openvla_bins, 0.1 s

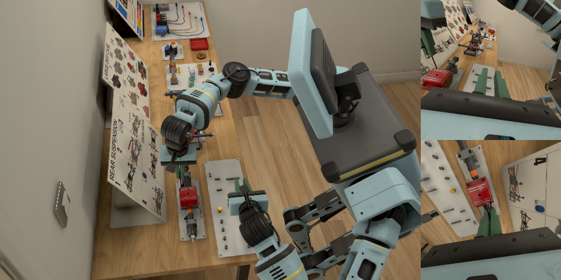R -100 112 1255, 0 68 73, -100 3 -4, 2. L 96 135 1189, -13 -50 85, 99 -9 10, 16. Base. Camera 1147, 0 -68 -73

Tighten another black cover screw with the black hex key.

128 128 128 128 99 97 0 128 128 128 128 128 128 37 128 128 128
